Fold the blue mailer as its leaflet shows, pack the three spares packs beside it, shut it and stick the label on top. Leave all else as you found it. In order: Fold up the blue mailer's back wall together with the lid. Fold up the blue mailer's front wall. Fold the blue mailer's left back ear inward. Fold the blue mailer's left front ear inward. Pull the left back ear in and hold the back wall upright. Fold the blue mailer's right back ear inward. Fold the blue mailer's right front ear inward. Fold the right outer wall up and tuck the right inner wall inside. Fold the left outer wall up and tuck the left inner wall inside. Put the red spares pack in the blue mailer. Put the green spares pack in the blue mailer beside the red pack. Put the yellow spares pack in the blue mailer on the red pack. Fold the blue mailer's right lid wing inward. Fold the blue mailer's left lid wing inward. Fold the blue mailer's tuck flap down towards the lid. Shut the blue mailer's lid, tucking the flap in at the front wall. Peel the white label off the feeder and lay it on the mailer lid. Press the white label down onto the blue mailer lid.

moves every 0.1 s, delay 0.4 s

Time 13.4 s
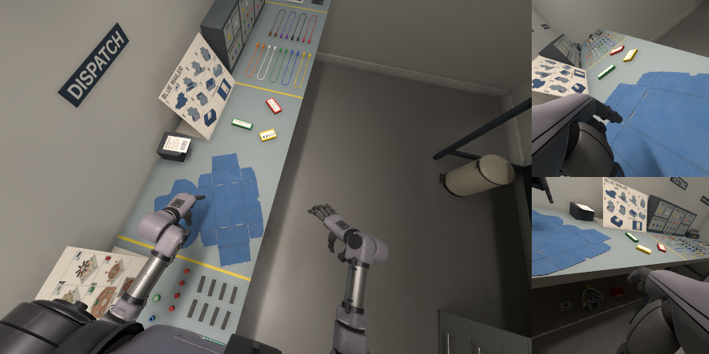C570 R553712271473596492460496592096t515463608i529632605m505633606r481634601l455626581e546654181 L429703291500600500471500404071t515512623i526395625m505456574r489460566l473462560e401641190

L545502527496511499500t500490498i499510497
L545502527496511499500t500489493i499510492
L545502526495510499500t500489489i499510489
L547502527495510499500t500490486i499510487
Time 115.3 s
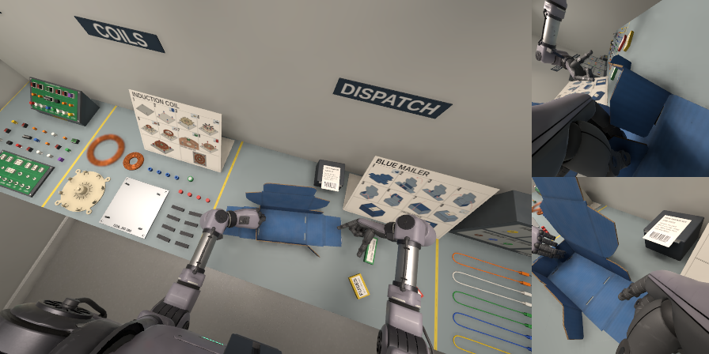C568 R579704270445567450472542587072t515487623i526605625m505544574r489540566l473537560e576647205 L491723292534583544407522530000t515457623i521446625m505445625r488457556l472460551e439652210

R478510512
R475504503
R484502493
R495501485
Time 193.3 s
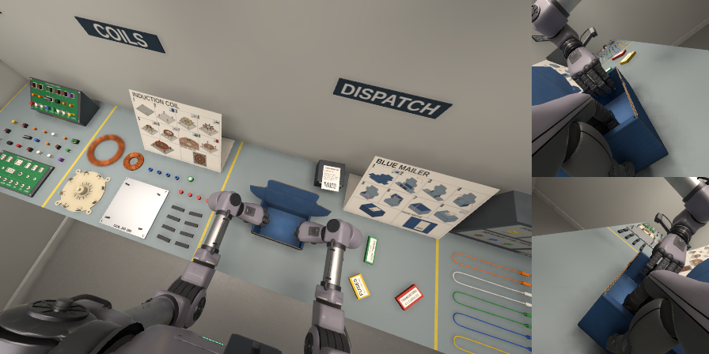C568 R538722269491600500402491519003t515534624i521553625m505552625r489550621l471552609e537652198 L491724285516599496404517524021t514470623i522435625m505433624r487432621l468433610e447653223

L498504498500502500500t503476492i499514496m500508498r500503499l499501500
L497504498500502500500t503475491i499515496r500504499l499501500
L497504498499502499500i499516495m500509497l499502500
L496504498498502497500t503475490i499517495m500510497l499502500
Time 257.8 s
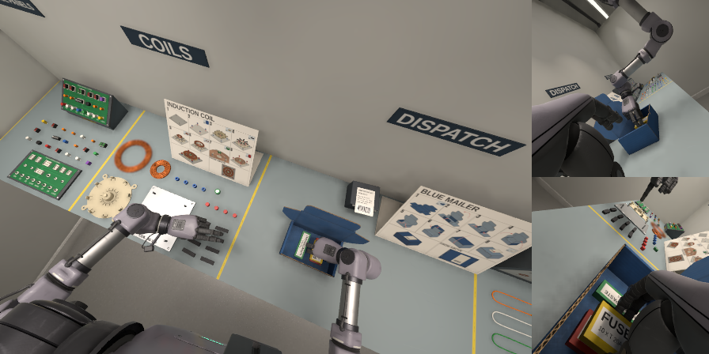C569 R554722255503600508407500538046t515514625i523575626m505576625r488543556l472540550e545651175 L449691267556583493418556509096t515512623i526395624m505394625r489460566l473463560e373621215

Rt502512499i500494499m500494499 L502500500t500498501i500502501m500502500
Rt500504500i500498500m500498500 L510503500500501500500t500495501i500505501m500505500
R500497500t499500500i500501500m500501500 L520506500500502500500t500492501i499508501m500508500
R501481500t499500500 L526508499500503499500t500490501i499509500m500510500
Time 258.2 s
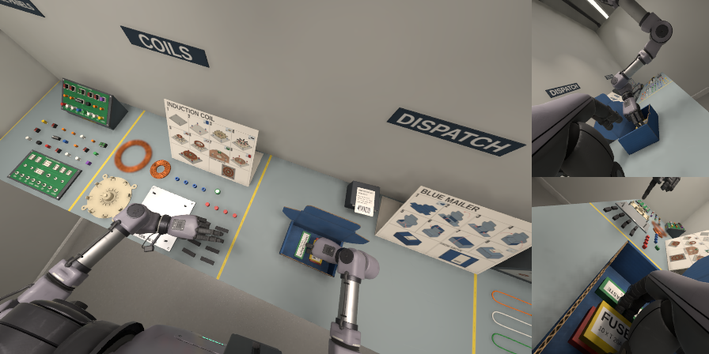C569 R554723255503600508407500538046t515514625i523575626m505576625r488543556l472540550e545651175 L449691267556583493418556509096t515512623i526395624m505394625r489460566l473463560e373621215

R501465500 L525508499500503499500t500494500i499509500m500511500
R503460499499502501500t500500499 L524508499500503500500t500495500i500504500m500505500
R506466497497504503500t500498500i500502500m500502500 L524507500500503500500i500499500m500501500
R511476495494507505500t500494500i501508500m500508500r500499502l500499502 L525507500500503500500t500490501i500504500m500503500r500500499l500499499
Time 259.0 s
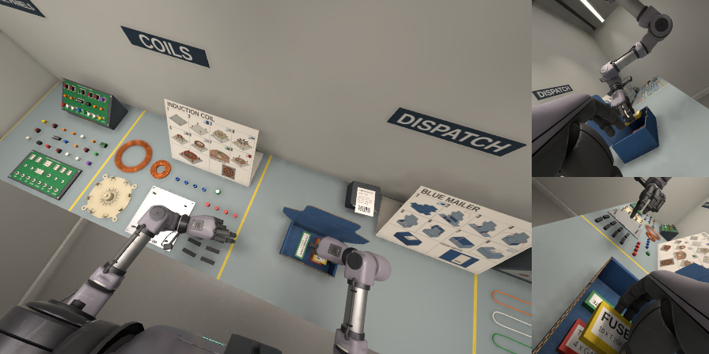C569 R556706254501600505409499542052t514511624i523578626m505578626r488543556l472540551e550650170 L465696267556582490419557514078t515499624i525407626m505407625r489460566l473463560e395639210

R520495491489513509500t500490500i501509500m500511500r500500504 L524507500500503500500t500502500
R520496490490513508500t500490498i501510499m500511499 L524507499500503499500
R520496490490514508500i501508499m500509500 L525508499500503499500
R520496490489514509500t500496499m500506500 L525508499500503500500
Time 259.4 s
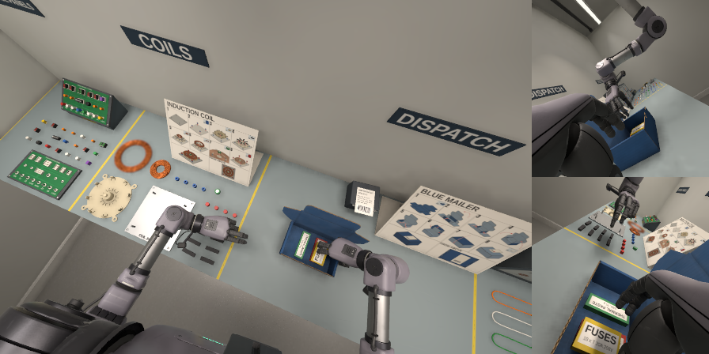C569 R563703250489599490419496558077t515500625i525592626m505592626r489540563l473537557e568646166 L476699266556582488420557517072t515496625i525409625m505409625r489460566l473462560e409646209

R520495490489513509500m500503500 L524507500500503500500
R520495490489513509500i500501500 L524507500
R520496490490513508500 L524507500500502500500
R520496490490514508500 L524508499500503500500
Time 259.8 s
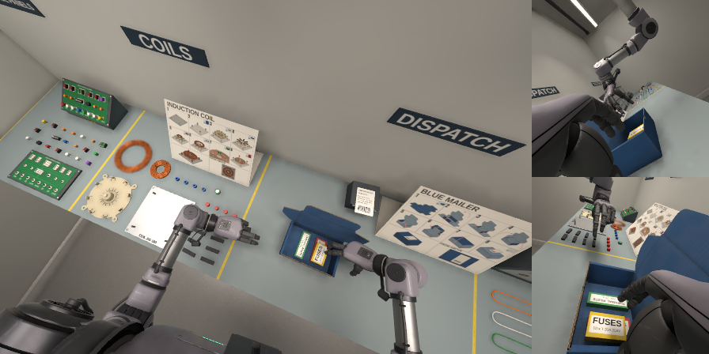C569 R571701245473594479433498574096t515489623i526604625m505605626r489540566l473538559e583639163 L486703266556581485421558521073t515497625i524410626m505409625r489460566l473462560e423650209

R520496490489514509500 L525507500500503500500
R520496490489513509500 L525507499500503500500
R520496489489513509500 L524508500500503500500
R520496489490513508500 L520509500500502500500
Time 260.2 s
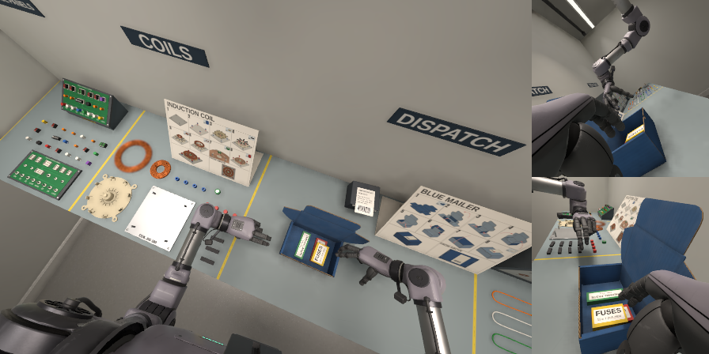C569 R579699240457586471448503585096t515488623i526605625m505607625r489540566l473538559e595630161 L496706266556581483422558524073t515497625i524410626m505409625r489460566l473462560e435652211

R520496489489514508500 L517511500500502500500
R519496489489513508500 L510515499
R519496491490513509500 L503518500
R520498499491511508500 L500519500
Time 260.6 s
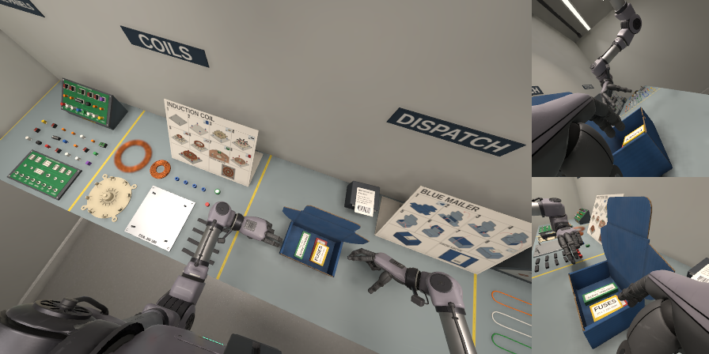C569 R587696236440574468465512593096t515488623i526605625m505607625r489540566l473538559e603623160 L507709266555581480424559527073t515497625i524410626m505409625r489460566l473462560e446652215

R519499510493509506500 L499518500
R518501529496505503500 L499512501i500501500
R518504541
R511503544 L500507499i499508501m500507501
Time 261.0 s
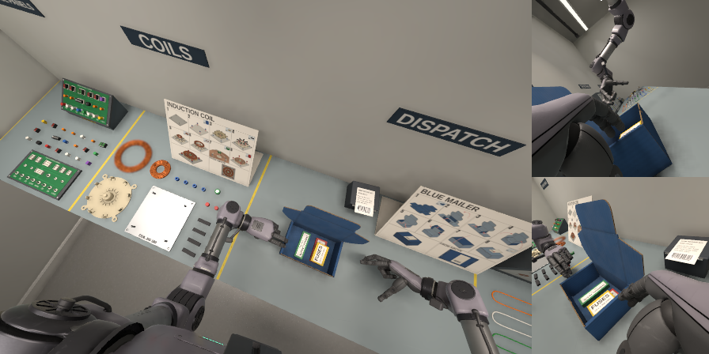C569 R595694232426561471482523596096t515488623i526605625m505607625r489540566l473538559e608618161 L511716265555581479424559528073t515497625i524410626m505409625r489460566l473462560e448652219

R502502539 Li499509501m500509501
R486501525 Li499511501m500510501
R474499513 Li499512502m500511502
R479499503 L500507498i499513502m500512502
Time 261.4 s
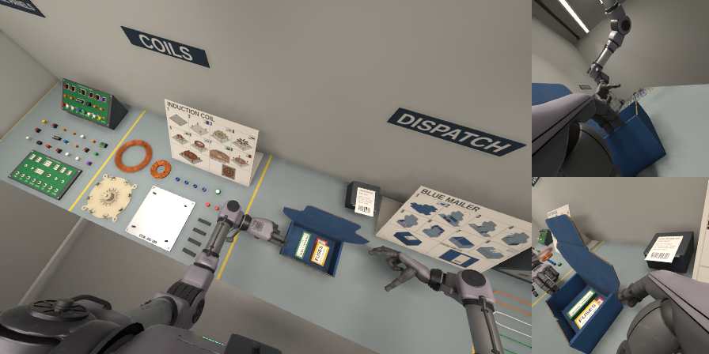C569 R603695245422556473487527595096t515488623i526605625m505607625r489540566l473538559e605628176 L510718266557580479426561528079t515497625i525403624m505403624r489460566l473462560e448652221

Li499513502m500513502
Li499514501m500514501
Li499515501m500514501
Li499515501m500515500
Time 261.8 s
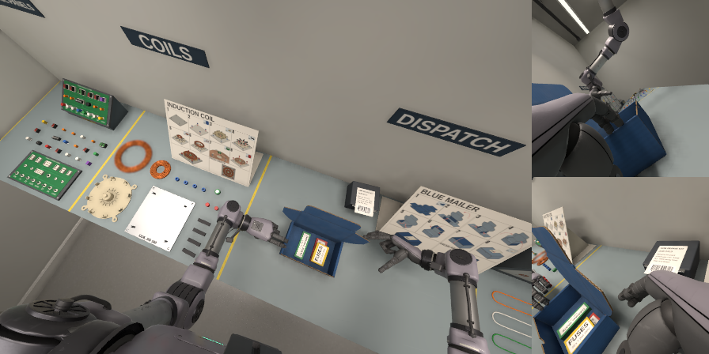C569 R596695254422556473486528595096t515488623i526605625m505607625r489540566l473538559e600633179 L510718266557579479426561528078t515497625i525404625m505404625r489460566l473462560e448652221

R499500497500501500500 Li499515501m500515500
R494500485501506503500 Li498516501m500515500
R487499472502512506500 Lm500516500
R482500469503515507500 Li498516501
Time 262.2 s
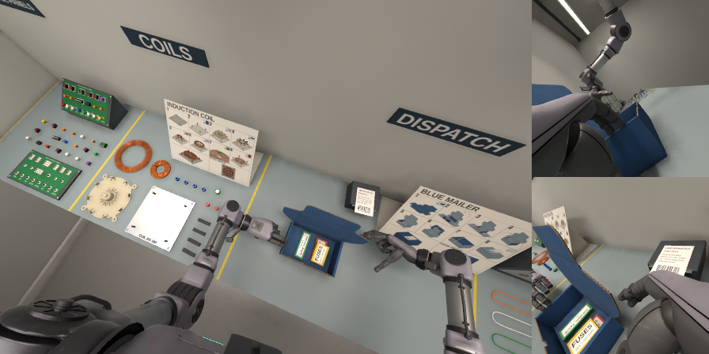C569 R595695255422556473487527595096t515488623i526605625m505607625r489540566l473538559e600633179 L511718266558579479426562528076t515497625i525406625m505406625r489460566l473462560e448652221

R480501475503516507500 Li498517501m500516500
R478501480504516507500 Li498517500
R476501482504517507500
R473502487505517508500m500499500
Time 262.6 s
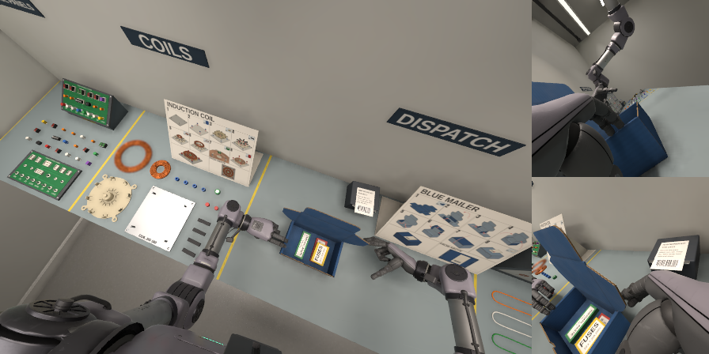C569 R591695246416552486499524597096t515488623i526606624m505607625r489540566l473538559e602626164 L511718266558579479426562528075t515497625i525407625m505407625r489460566l473462560e448652221

R471502492505516508500 Lm500515500
R470502497506516507500
R471502501506516506500
R471502505506516506500i500499500
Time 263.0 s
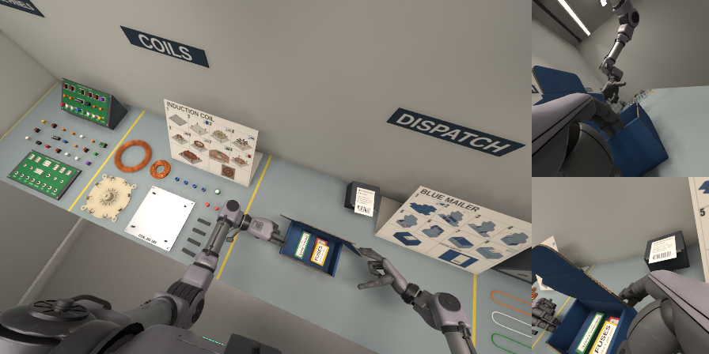C569 R581695240410543511521520596096t515488623i526606624m505607625r489540566l473538559e601620151 L511717266558578479427562528073t515497625i524410625m505409625r489460566l473462560e448652221

R472502510506516506500
R473502514507516506500 Lm500513500
R476503518508515505500
R479504522508515504500
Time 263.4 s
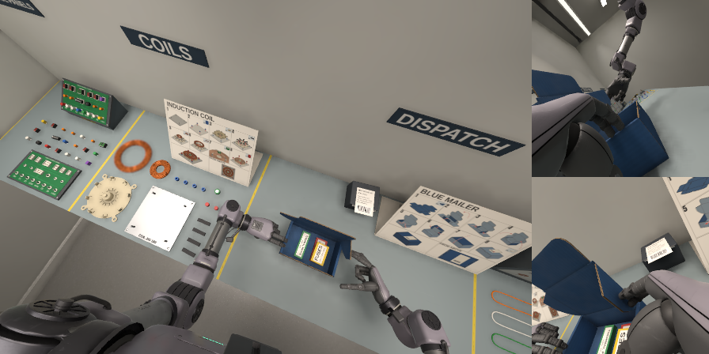C569 R570695241413533535542515590096t515488623i526606624m505607625r489540566l473538559e591622144 L511717266558578479427562528072t515497625i524410625m505410625r489460566l473462560e447652221

R481505526508516504500i500503499 Li499514501
R485506530508516504500
R489507530507515503500
R494505520504509502500
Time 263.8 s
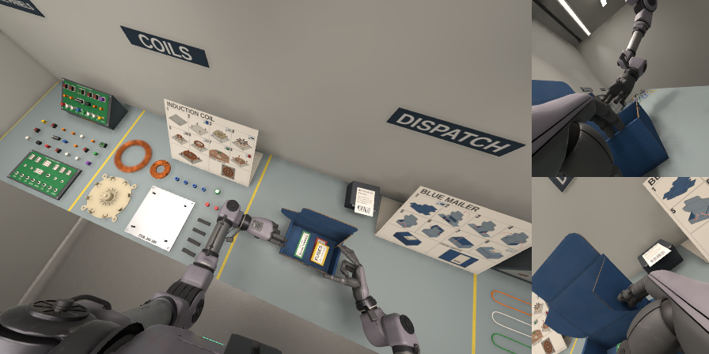C569 R560696249422522558561509579096t515488623i526602626m505607625r489540566l473538559e575631143 L511717266558578479427562528073t515497625i524410625m505410625r489460566l473462560e448652221

R498502507 Lm500513499
R500500501500500500500m500502500
hold
R500500500m500503500
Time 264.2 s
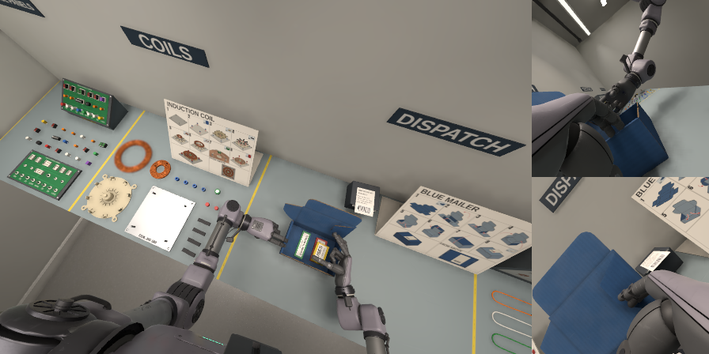C569 R556698261435512575576506565096t515488623i526604625m505605625r489540566l473538559e561640149 L511717266558579479426562528074t515497625i525409626m505409625r489460566l473462560e448652221

hold
Li498516500
Rm500504499
hold
Rm500505499
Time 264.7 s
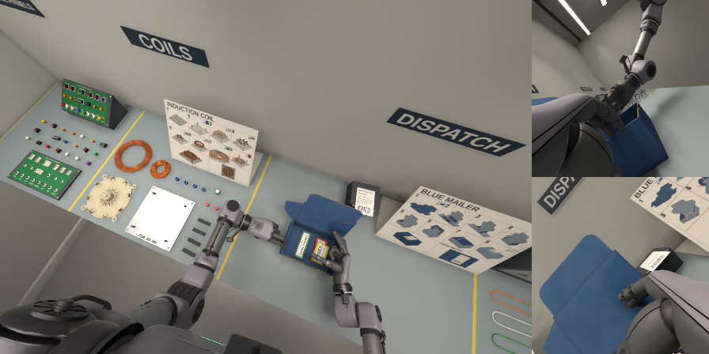C569 R556698261435512575576506565096t515488623i526604625m505605625r489540566l473538559e561640150 L511717266558579479426562528073t515497625i525409625m505409625r489460566l473462560e448652221

hold
hold
Rm500505499
Lm500513500
Rm500506499
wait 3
R503496485497493499500 L497504498i498516500
R508493470494487497500 L497497498
R515494466492484496500 L499492498
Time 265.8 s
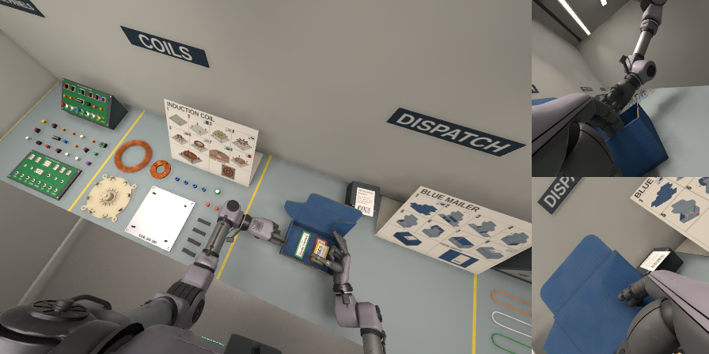C569 R556698261435512575576506565096t515488623i526604625m505606625r489540566l473538559e561640150 L511717266558579479426562528073t515497625i525409625m505409625r489460566l473462560e448652221

R518495473492484497500 L498488500t500501500i499509500m500507500
R522496478493483496500m500498500 L496485502498498503500t500504500i500500501m500498501
R527497481493484496500m500496501 L496485503494496504500t500508500i501487501m500484501
R532497485493484495500 L493486505490493506500t500510500i502478500m500479500
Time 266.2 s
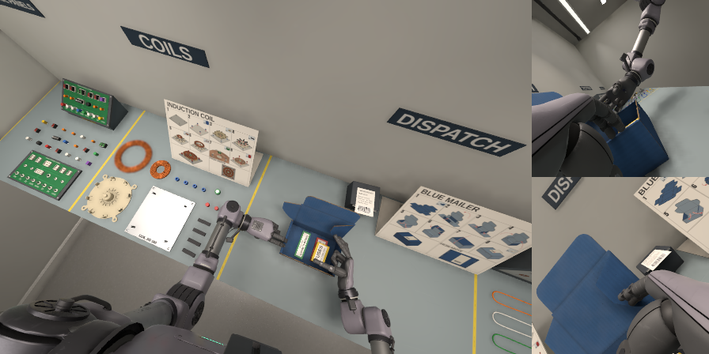C569 R558697252427518565567507574096t515488623i526604625m505610625r489540566l473538559e572633143 L511716265557580479425560528066t515497625i524417626m505416626r489460566l473462560e448652218

R533497490494484494500t500501501i500498501m500496501 L490487506487491507500t500511499i502480499m500479499
R526496494499485494500t500505501i499495500m500494500 L489487507486490508500i501487498m500487499
R517496496503486493500t500508502i499492501m500491500 L489487507486490508500t500504499i501492498
R508496499508488492500t500511501i499490500m500489500 L489488507485490508500
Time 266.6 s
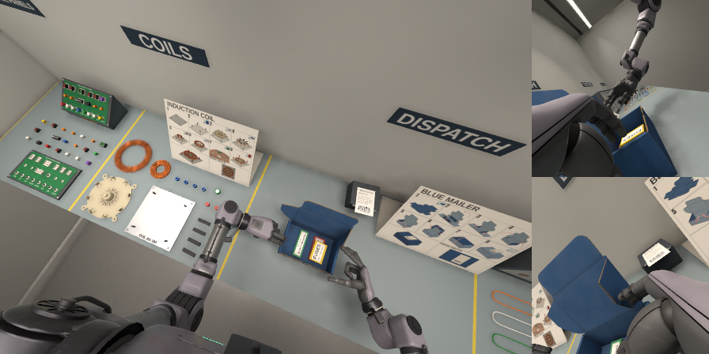C569 R568695242415529543548513587096t515488623i526604625m505608625r489540566l473538559e590623143 L509709266553581477421558521075t515503625i524415627m505411627r489460566l473462560e447652215

R503495500511489492500t500511501i500496500m500489500 L488488507485490508500
R500495501512490492500t500508500i500497500m500495500 L489487507486490508500
R499495501512489492500t500503500i500501500m500501500 L490487507486490508500
R499494501512489492500t500499500i500495500m500497500r500500499 L490488507486490508500
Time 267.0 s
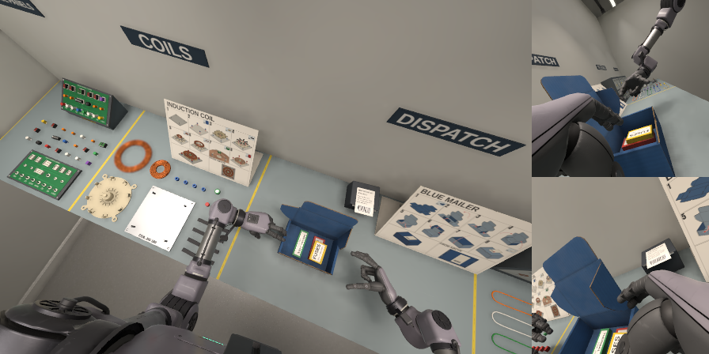C569 R578694239411538524530509595090t515493624i525597626m505600625r489540566l473538559e599619149 L505704269548582467413550498096t515512623i526398625m505394626r489460566l473462560e443652213

R500494501513489492500t500496499i500500499m500498500r500500501 L488489508485491508500
R500495500513489492500t500499499i500498500 L484490509485491508500
R500495501511490492500t500498499r500500501 L478491513487491508500
R499497501507494495500t500502499i500499500 L470494517488491507500
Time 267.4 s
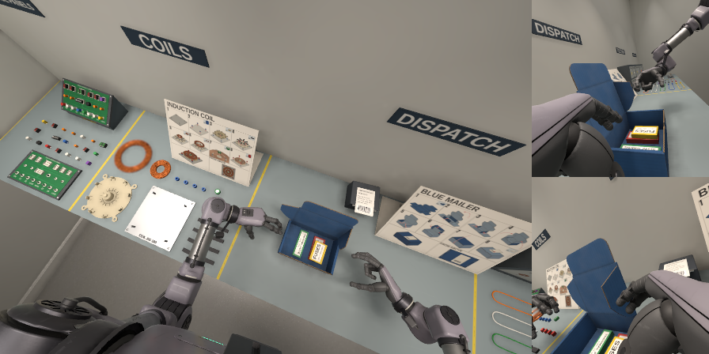C569 R578692239413545518514489598076t515502625i525593626m505594626r489540566l473538559e601620151 L500698271544579457410536475096t515512623i526394624m505394626r489460566l473462560e439652212

Rt500507500i500495500m500496499r500500499 L462497522489492506500
Rt501520500i499490500m500490499r500500497l500500498 L456499526489493506500
Rt500500499i500501500m500501500r500501500l500500501 L454500527490493506500
Rt500495500m500504501r500500501l500500501 L453501527490493506500
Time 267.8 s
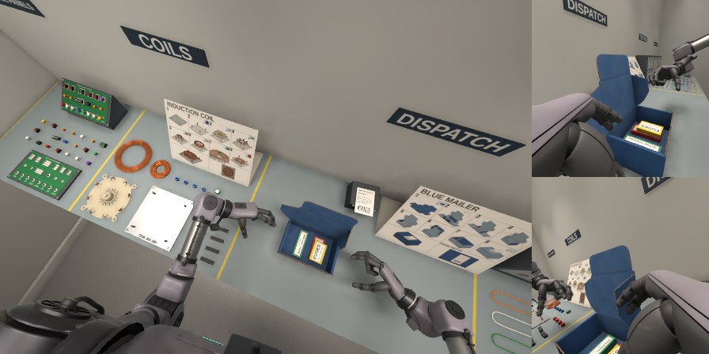C569 R578690239416553513497472596076t515500625i525591626m505591625r489540567l473538559e602620153 L492694276541574447412519457096t515512623i526394624m505394626r489460566l473462560e430652216

L451501528490493506500
Rm500502500 L452501528490493505500
L452501528490493505500
L453501527491493506500
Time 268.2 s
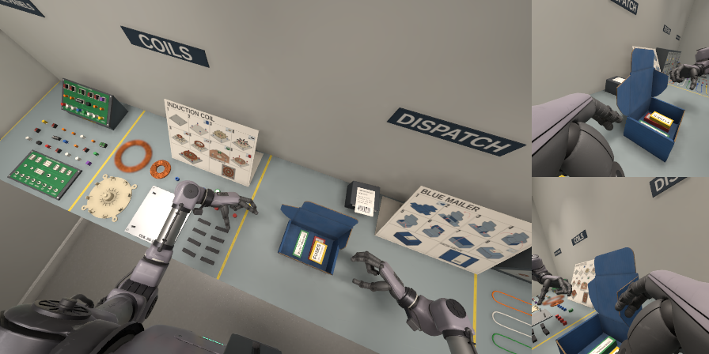C569 R578690239416553513497470595062t515510625i524587626m505587625r489540565l473537559e602620154 L473693286541569440416503446096t515512623i526394624m505394626r489460566l473462560e410647228

L452501528490493506500
L452501527490494506500
R500500500 L455501526491494506500
L472501516495496504500
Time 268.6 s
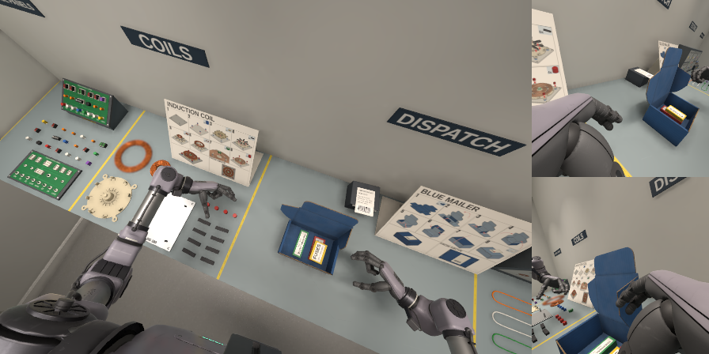C569 R578690239416553514497470595073t515503625i524591625m505591625r489540566l473538560e602620154 L452693298543562434422488438096t515512623i526394624m505394626r489460566l473462560e398640240

hold
L501501499
hold
hold
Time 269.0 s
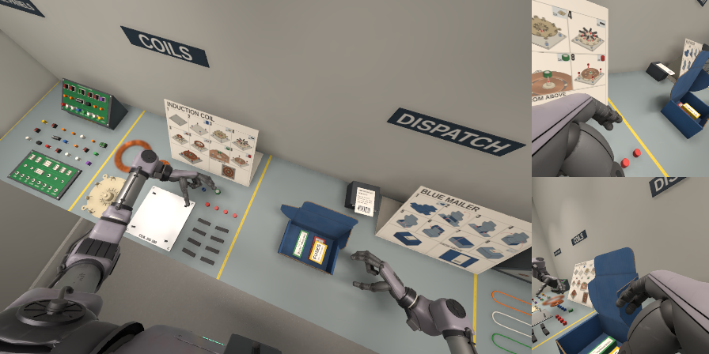C569 R578690239416553514497470595073t515503625i524591625m505591625r489540566l473538560e602620153 L433693309544557431430473434096t515512623i526394624m505394626r489460566l473462560e394634251

L500500500
B499497499
B496489497
B491477495
